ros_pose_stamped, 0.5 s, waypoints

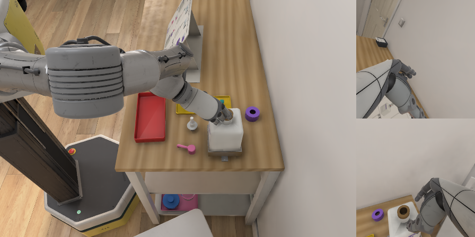R 614 -356 236, 43 25 -87, 50 -87 0, 35, tips 13 15 134, 16 86 136, 7 47 80, -11 44 71. L 609 173 449, 51 -79 -34, -78 -59 19, 104, tips 9 10 133, 25 -112 135, 7 -113 135, -11 -113 131. Base. Camera 379 -828 927, 13 57 -81, 95 -32 -8
right_pose: {position: {x: 0.6142, y: -0.3557, z: 0.2362}, orientation: {x: -0.934, y: -0.250, z: -0.248, w: 0.068}}
right_gripper: {position: 0.0353}
right_thumb: {thumb_x: 0.0128, thumb_y: 0.0154, thumb_z: 0.1340}
right_index: {index_x: 0.0164, index_y: 0.0864, index_z: 0.1357}
right_middle: {middle_x: 0.0072, middle_y: 0.0474, middle_z: 0.0802}
right_ring: {ring_x: -0.0105, ring_y: 0.0435, ring_z: 0.0709}
left_pose: {position: {x: 0.6092, y: 0.1733, z: 0.4491}, orientation: {x: 0.756, y: -0.315, z: 0.473, w: 0.326}}
left_gripper: {position: 0.1037}
left_thumb: {thumb_x: 0.0088, thumb_y: 0.0099, thumb_z: 0.1331}
left_index: {index_x: 0.0249, index_y: -0.1124, index_z: 0.1349}
left_middle: {middle_x: 0.0065, middle_y: -0.1126, middle_z: 0.1353}
left_ring: {ring_x: -0.0114, ring_y: -0.1132, ring_z: 0.1313}
base: {forward: 0.0000, left: 0.0000, turn_left: 0.000}

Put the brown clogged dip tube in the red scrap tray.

right_pose: {position: {x: 0.6241, y: -0.3620, z: 0.2413}, orientation: {x: -0.933, y: -0.250, z: -0.249, w: 0.068}}
right_gripper: {position: 0.0351}
right_thumb: {thumb_x: 0.0132, thumb_y: 0.0152, thumb_z: 0.1340}
right_index: {index_x: 0.0164, index_y: 0.0866, index_z: 0.1357}
right_middle: {middle_x: 0.0071, middle_y: 0.0475, middle_z: 0.0798}
right_ring: {ring_x: -0.0105, ring_y: 0.0437, ring_z: 0.0706}
left_pose: {position: {x: 0.6087, y: 0.1731, z: 0.4495}, orientation: {x: 0.756, y: -0.315, z: 0.473, w: 0.325}}
left_middle: {middle_x: 0.0065, middle_y: -0.1125, middle_z: 0.1353}
